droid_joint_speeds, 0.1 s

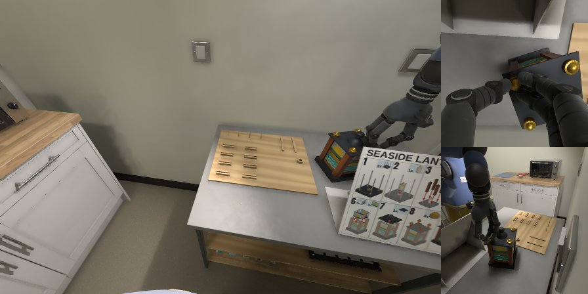R joints 122 49 -119 101 -82 19 42, 767 -385 191, 1 0 -100, -10 99 0, 8, tips 0 -16 176, 15 14 177, -15 14 177. Torso joints 589. Base. Camera 134 20 611, 70 24 -68, 32 -95 -1

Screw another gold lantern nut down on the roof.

[0.01, 0.00, 0.00, 0.02, -0.01, 0.00, 1.67, 1.00, 0.000, 0.000, 0.000, 0.000, 0.000, 0.000, 0.000, 0.000, 0.000, -0.004, 0.000, 0.000, 0.00]
